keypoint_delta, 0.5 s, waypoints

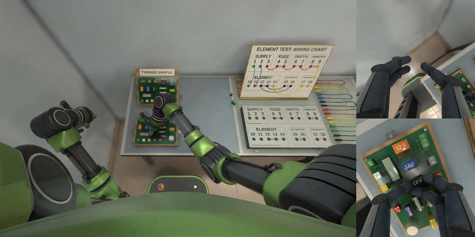R -136 848 337, -23 97 11, 34 -3 94, 6, tips 0 -14 143, 12 22 146, -12 -3 138. L -401 649 270, -40 91 14, 65 17 74, 19, tips 0 19 145, 12 -18 147, -12 -18 147. Base. Head 0 65. Camera 851, 0 91 42, 100 0 0

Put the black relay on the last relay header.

R500509499503501506499501494t500524487i500474491m500498499 L500500500497499497503501504t500500500i500500500m500500500 B500500500
